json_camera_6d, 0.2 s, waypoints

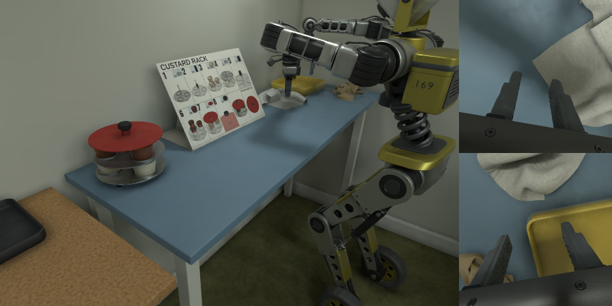R 363 -397 1479, 0 88 47, -81 -27 52, 61. L 254 -265 1336, 1 89 46, 8 -46 88, 35. Base. Camera 463, 0 -89 -46
{"right": {"position": [0.363, -0.397, 1.479], "rotation": [-0.590, 0.379, -0.713, -0.807, -0.272, 0.524], "gripper": 0.061}, "left": {"position": [0.254, -0.265, 1.336], "rotation": [-0.997, -0.027, 0.075, 0.079, -0.460, 0.884], "gripper": 0.035}, "base": [0.000, 0.000, 0.000]}

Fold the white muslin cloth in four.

{"right": {"position": [0.363, -0.394, 1.482], "rotation": [-0.658, 0.354, -0.664, -0.753, -0.303, 0.584], "gripper": 0.061}, "left": {"position": [0.255, -0.263, 1.350], "rotation": [-0.997, -0.027, 0.071, 0.076, -0.466, 0.882], "gripper": 0.035}, "base": [0.000, 0.000, 0.000]}
